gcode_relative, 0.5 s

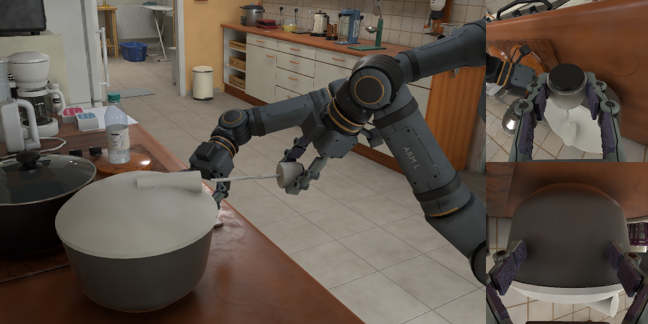R 673 172 953, 22 84 -49, -97 26 0, 99. L 463 162 1050, 53 -25 -81, -41 76 -51, 44. Camera 350 905 1371, 25 -89 -37, -96 -27 2

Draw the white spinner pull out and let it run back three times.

T1 G91 G1 X-0.1 Y-0.6 Z0.1 A0.0 B0.0 C0.0 S96.9
T2 G91 G1 X56.3 Y30.2 Z-1.2 A0.0 B0.0 C0.0 S34.0
